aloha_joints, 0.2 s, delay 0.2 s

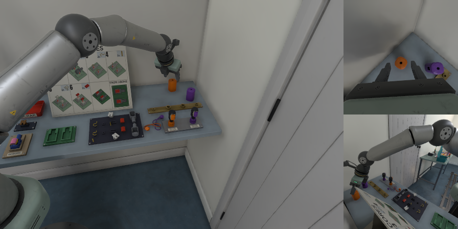R joints 31 60 1 57 6 35 -13, 730 -387 85, 44 -18 -88, -37 -93 0, 56. Torso joints 353. Base. Camera -150 -444 617, 75 4 -66, 10 -99 5
[0.542, 1.042, 0.022, 0.996, 0.097, 0.614, -0.227, 0.51, 0.353, 0.000, 0.000, 0.000]

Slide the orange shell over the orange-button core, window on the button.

[0.535, 1.071, 0.012, 0.977, 0.103, 0.597, -0.201, 0.51, 0.353, 0.000, 0.000, 0.000]
